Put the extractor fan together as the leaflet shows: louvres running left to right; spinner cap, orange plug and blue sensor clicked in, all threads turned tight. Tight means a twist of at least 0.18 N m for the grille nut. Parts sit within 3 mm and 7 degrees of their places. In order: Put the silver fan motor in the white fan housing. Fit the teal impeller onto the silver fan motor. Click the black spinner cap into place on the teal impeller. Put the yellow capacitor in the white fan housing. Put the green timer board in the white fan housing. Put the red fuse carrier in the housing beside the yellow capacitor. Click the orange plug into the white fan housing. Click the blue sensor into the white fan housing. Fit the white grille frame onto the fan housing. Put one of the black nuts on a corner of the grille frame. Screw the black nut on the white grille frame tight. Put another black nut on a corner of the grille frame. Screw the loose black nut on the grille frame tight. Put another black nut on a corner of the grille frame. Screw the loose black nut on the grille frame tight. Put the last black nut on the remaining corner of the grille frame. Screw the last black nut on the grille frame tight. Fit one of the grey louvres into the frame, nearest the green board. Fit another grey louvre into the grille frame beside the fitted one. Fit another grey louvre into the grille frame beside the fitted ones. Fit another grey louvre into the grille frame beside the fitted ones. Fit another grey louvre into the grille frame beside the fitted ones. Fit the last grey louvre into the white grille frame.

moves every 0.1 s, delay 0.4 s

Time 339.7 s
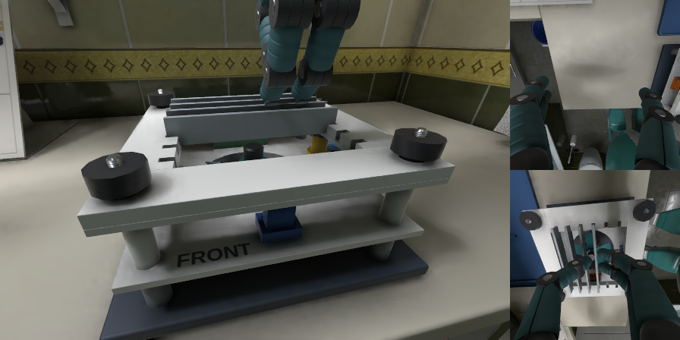C530 R504505296499600503516503401009t500487645i512512646m488512646e576457315 L424498291501600500599499512126t500575645i512426647m488426647e366467252 E492529

R504504537506533506500e509501497
R505507536506533507500e509502497
R507513533507534508500e510507497
R509518531507534508500e510511497
R511521528506533509500e513513495
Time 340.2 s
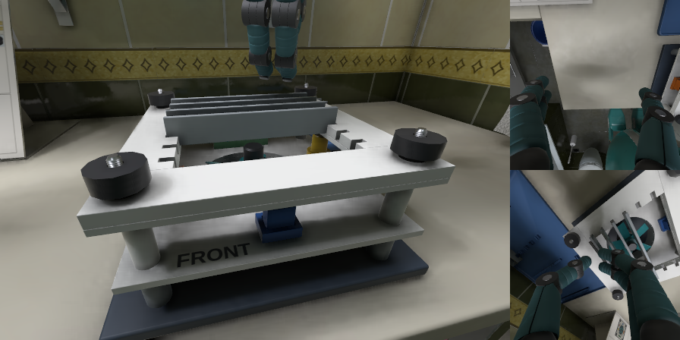C530 R505504315497599513461511409009t500486645i512512646m488513646e581456313 L424498291501600500599499512126t500575645i512426647m488426647e366467252 E492529

R512523526505532509500
R513524526504532509500
R514523526501531509500
R514519529499531509500
R513516532498530509500
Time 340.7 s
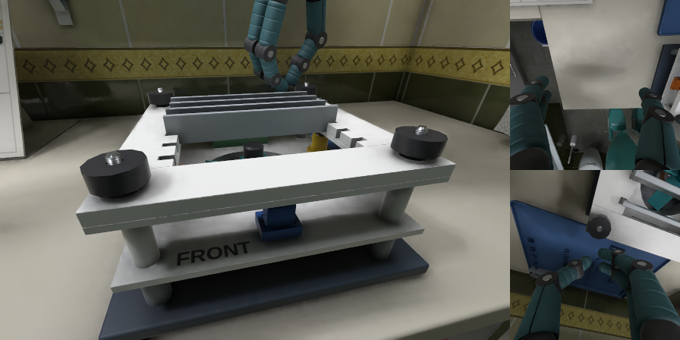C530 R510512332495596526413509451009t500486645i512512646m488513646e588461311 L424499289501600500599499513126t500575645i512426647m488426647e367467250 E492529

R513513533497530509500
R514510533496530509500
R515507533495529509500
R516505534494529509500e498502501
R516503534494529509500
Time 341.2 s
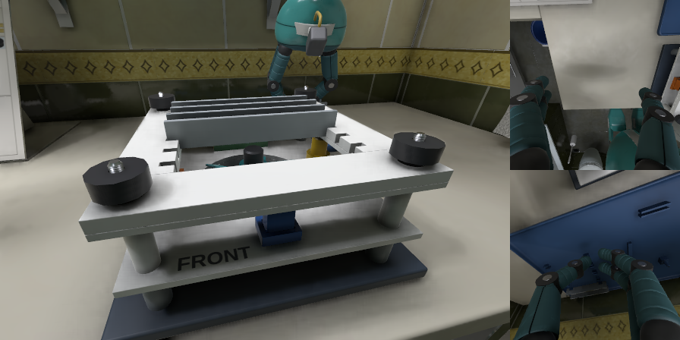C530 R517523348496596529401493509009t500486645i512512646m488513646e591469309 L424498291501600500599499512126t500575645i512426647m488426647e366467252 E492529

R514500535494529507500
R511497536493530505500
R509496536493530503500
R508497534493527501500
R507497531494524500500
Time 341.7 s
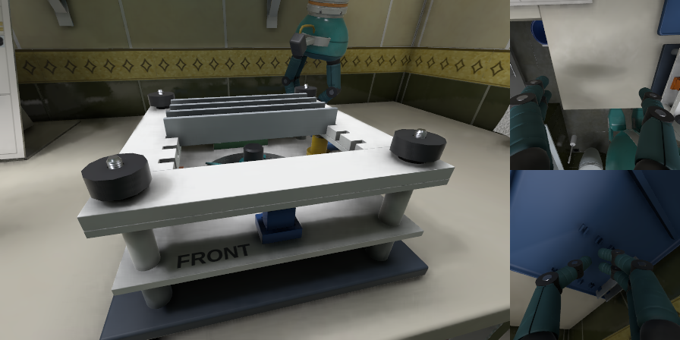C530 R526527367494598521423482562009t500486645i512512646m488513646e589472310 L424498291501600500599499512126t500575645i512426647m488426647e366467252 E492529

R505498524495519500500
R503499516497513499500
R501500509499507499500
R501502503
R501504501
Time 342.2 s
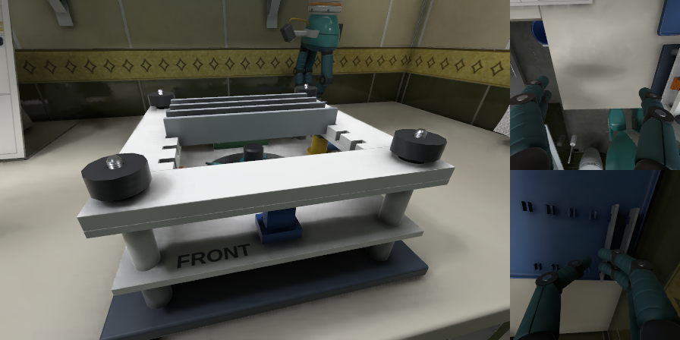C530 R531525385497600509466490594009t500486645i512512646m488513646e571470316 L424498291501600500599499512126t500575645i512426647m488426647e366467252 E492529

R501503500
R500502500
R500501500
hold
hold
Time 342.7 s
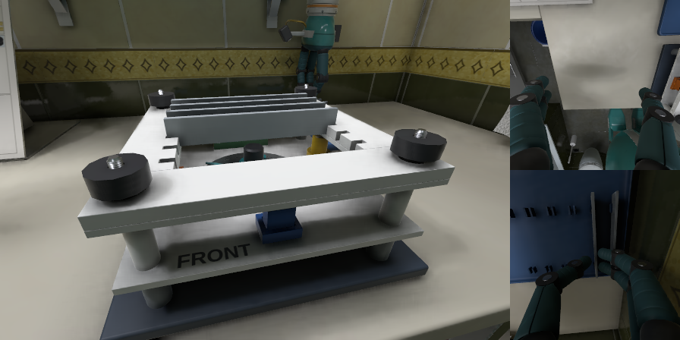C530 R532526390498600506478493597009t500486645i512512646m488513646e562469317 L424498291501600500599499512126t500575645i512426647m488426647e366467252 E492529

R499503501501501496500
R499507501502501493500
R499510501501500495500
R500511500501500497500t500503500i500497500m500496500
R500508500t500504500i500496500m500495500
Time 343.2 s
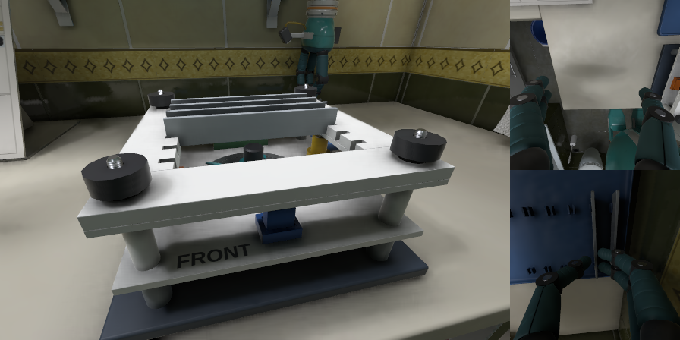C530 R532527390499600507478493597009t500486645i512512646m488513646e562469317 L424498291501600500599499512126t500575645i512426647m488426647e366467252 E492529

R501502500500500500500
R500500500t500504500i500496500m500495500
Rt500499500i500496500m500499500
Rt500501500i500500501
Rt500504498i500498499m500496498
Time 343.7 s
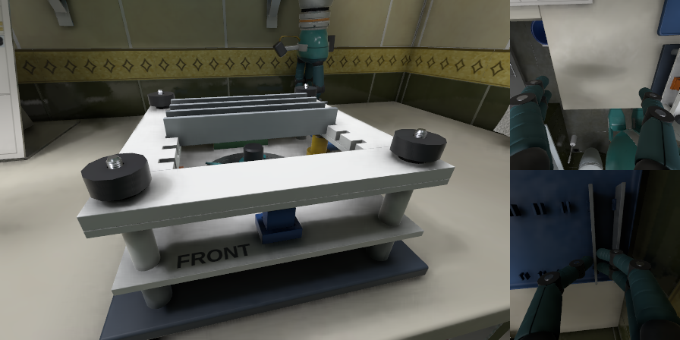C530 R532531390506599509478493597004t500489645i512510646m488509647e559471317 L424498291501600500599499512126t500575645i512426647m488426647e366467252 E492529

R500500500t500509496i500495497m500493497
R500499500t500511495i500492496m500491496
R500496500
R500493500
R500491500
R500490499500499500500t500509496
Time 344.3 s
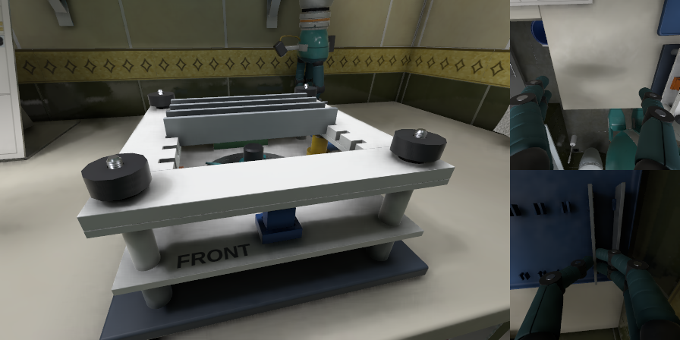C530 R532531390506599508478493597000t500491645i512508646m488508647e559471317 L424498291501600500599499512126t500575645i512426647m488426647e366467252 E492529

R500491493502494501500
R500494486504488502500e542501496
R501497478505482502500
R498499472506477502500
R495499469508475500500
